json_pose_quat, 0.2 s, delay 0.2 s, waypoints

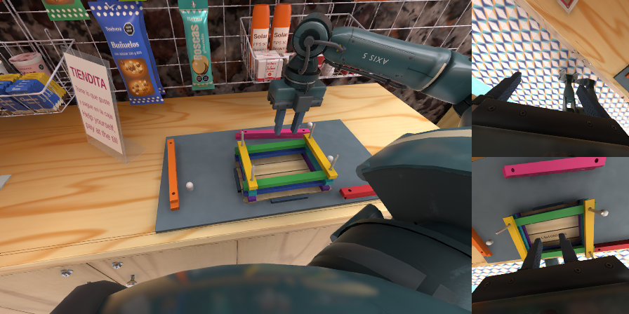R 367 -378 159, 3 4 -100, -39 -92 -4, 34. L 420 419 337, 0 0 -100, 0 -100 0, 110. Base. Head -34 46. Camera 97 -45 475, 58 -39 -71, -56 -83 0
{"right": {"position": [0.367, -0.378, 0.159], "rotation": [0.021, -0.980, 0.198, -0.009], "gripper": 0.034}, "left": {"position": [0.420, 0.419, 0.337], "rotation": [0.001, -1.000, 0.000, 0.000], "gripper": 0.110}, "base": [0.000, 0.000, 0.000], "head": [-0.589, 0.796]}

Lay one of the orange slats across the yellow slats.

{"right": {"position": [0.478, -0.221, 0.157], "rotation": [0.025, -0.978, 0.209, -0.012]}, "left": {"rotation": [0.000, -1.000, 0.000, 0.000]}}
